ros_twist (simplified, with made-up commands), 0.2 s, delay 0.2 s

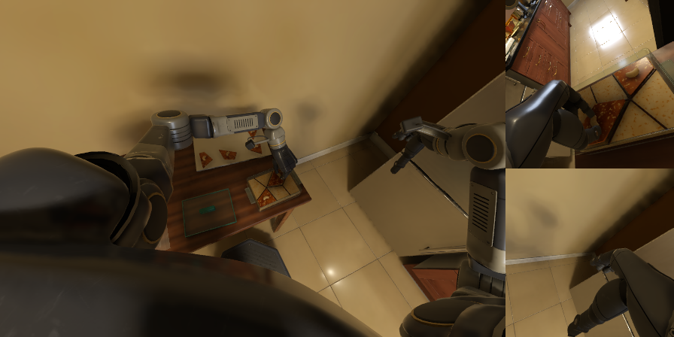R 491 -260 416, 8 -1 -100, 99 -6 8, 96, tips 15 -12 123, 21 106 124, 4 106 125, -13 107 122, -28 104 102. L 440 30 185, 0 -1 -100, 58 82 -1, 8, tips 16 -30 124, 15 -60 125, 6 -45 62, -10 -42 56, -22 -42 51. Base. Head 20 60. Camera 97 22 799, 47 17 -87, 34 -94 0

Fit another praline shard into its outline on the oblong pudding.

right_twist: {linear: {x: 0.000, y: 0.000, z: 0.000}, angular: {x: 0.00, y: 0.00, z: 0.00}}
right_gripper: {position: 0.096}
right_thumb: {thumb_x: 0.000, thumb_y: 0.000, thumb_z: 0.000}
right_index: {index_x: 0.000, index_y: 0.000, index_z: 0.000}
right_middle: {middle_x: 0.000, middle_y: 0.000, middle_z: 0.000}
right_ring: {ring_x: 0.000, ring_y: 0.000, ring_z: 0.000}
right_little: {little_x: 0.000, little_y: 0.000, little_z: 0.000}
left_twist: {linear: {x: 0.000, y: 0.000, z: -0.005}, angular: {x: 0.00, y: 0.00, z: 0.00}}
left_gripper: {position: 0.000}
left_thumb: {thumb_x: 0.000, thumb_y: 0.000, thumb_z: 0.000}
left_index: {index_x: 0.000, index_y: 0.000, index_z: 0.000}
left_middle: {middle_x: 0.000, middle_y: 0.000, middle_z: 0.000}
left_ring: {ring_x: 0.000, ring_y: 0.000, ring_z: 0.000}
left_little: {little_x: 0.000, little_y: 0.000, little_z: 0.000}
cmd_vel: {linear: {x: 0.000, y: 0.000}, angular: {z: 0.00}}
head: {pan: 0.00, tilt: 0.00}
